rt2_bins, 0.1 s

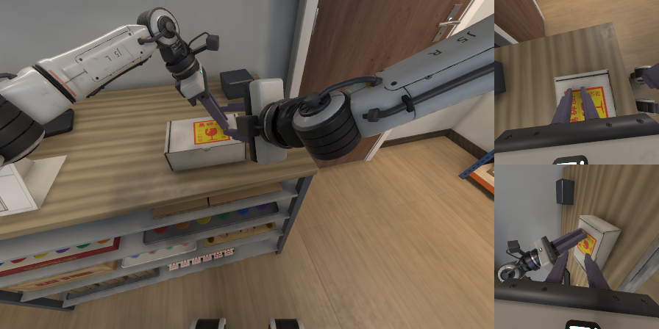R 509 43 992, 71 52 -48, -50 -11 -86, 40. L 621 72 910, 11 -39 -91, -98 -20 -3, 22. Base. Head 0 49. Camera 147 0 1252, 66 0 -75, 0 -100 0

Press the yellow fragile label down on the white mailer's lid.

0 128 128 128 128 128 128 175 128 128 130 128 128 128 212 128 128 128 128 128
